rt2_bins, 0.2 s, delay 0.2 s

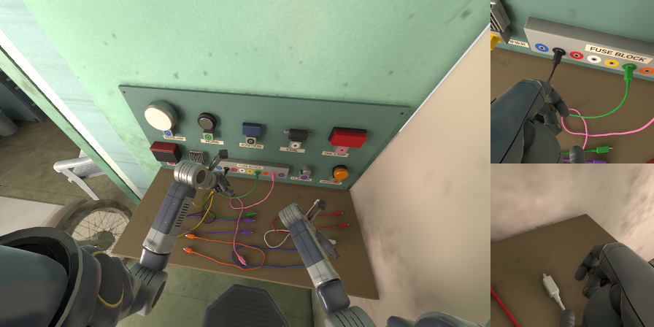R 370 -270 21, 32 -38 -86, -77 -64 0, 25, tips 16 20 106, 17 74 108, 7 44 74, -10 40 66, -22 39 60. L 469 116 162, -6 -63 -78, -79 -45 42, 24, tips 16 -20 107, 16 -74 107, 7 -43 74, -10 -40 66, -22 -39 59. Base. Camera 110 11 757, 64 9 -76, 15 -99 0

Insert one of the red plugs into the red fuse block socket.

0 126 130 131 128 128 128 190 128 128 128 128 128 128 128 128 128 128 128 128 128 128 128 128 128 128 128 128 128 190 128 128 128 128 128 128 128 128 128 128 128 128 128 128 128 128 128 128
